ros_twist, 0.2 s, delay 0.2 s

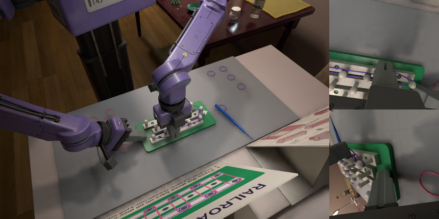R 444 -158 32, 20 76 -62, -15 -60 -78, 0. L 516 -86 59, 12 -4 -99, -25 -97 1, 2. Base. Camera 760 -313 612, -48 38 -79, 64 77 -1

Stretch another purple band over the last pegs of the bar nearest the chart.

right_twist: {linear: {x: 0.000, y: 0.000, z: 0.000}, angular: {x: 0.00, y: 0.00, z: 0.00}}
right_gripper: {position: 0.000}
left_twist: {linear: {x: -0.002, y: -0.004, z: -0.003}, angular: {x: 0.00, y: 0.00, z: 0.00}}
left_gripper: {position: 0.003}
cmd_vel: {linear: {x: 0.000, y: 0.000}, angular: {z: 0.00}}
